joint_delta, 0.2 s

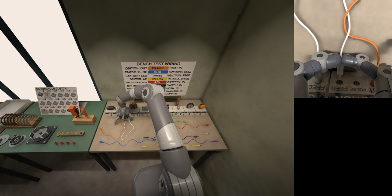R joints 2 66 32 76 -52 59 -58, 671 209 34, -5 3 -100, 17 99 2, 0, tips 0 -14 159, 30 98 174, 0 6 161, -30 98 175. Torso joints 832. Base. Camera 21 138 907, 71 -17 -68, -23 -97 0

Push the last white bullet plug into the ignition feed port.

R499508499483500509488500t500517489i500497502m500474480r500497501 B500500500
